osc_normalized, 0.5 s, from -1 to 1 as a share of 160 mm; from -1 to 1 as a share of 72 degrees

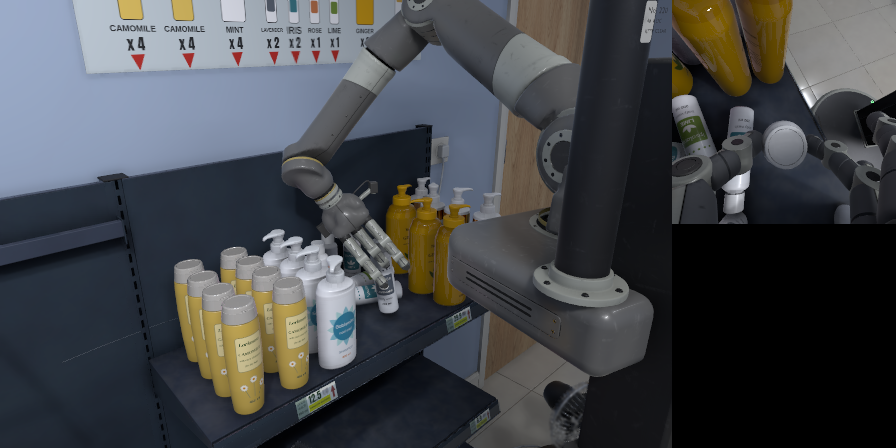R 522 73 162, -15 -57 -81, -98 20 4, 40, tips 0 -33 175, 30 95 176, 0 30 178, -30 95 177. Base. Camera -368 568 601, 86 -38 -33, -41 -91 -3

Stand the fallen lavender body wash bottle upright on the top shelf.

[0.008, -0.109, 0.030, 0.059, -0.028, -0.147, 0.66, 0.000, 0.000, 0.000, 0.000, 0.000, 0.000, 0.000, 0.000, 0.000, 0.000, 0.000, 0.000, 0.000, 0.000, 0.000]
